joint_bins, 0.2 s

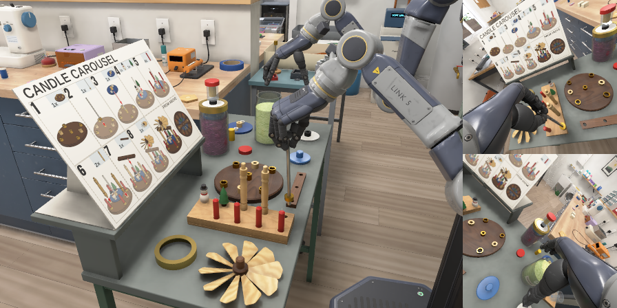R joints -14 18 12 120 -2 -101 -4, 451 -170 1039, 0 0 -100, 100 9 0, 96, tips 15 -12 123, 21 106 124, 4 106 125, -13 107 122, -28 104 102. L joints 78 32 -88 129 20 -90 40, 408 200 1021, 2 -14 -99, -99 -16 0, 0, tips 15 -38 125, 24 -49 125, 6 -53 126, -10 -40 62, -21 -40 56. Torso joints 681. Base. Camera 350 927 1380, 22 -86 -47, -97 -23 -2

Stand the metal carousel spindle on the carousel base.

128 128 128 128 128 128 128 255 128 128 128 128 128 128 128 128 128 128 128 128 128 128 128 79 141 154 115 130 121 147 0 128 128 128 128 128 128 128 128 128 128 128 128 128 128 128 128 128 128 128
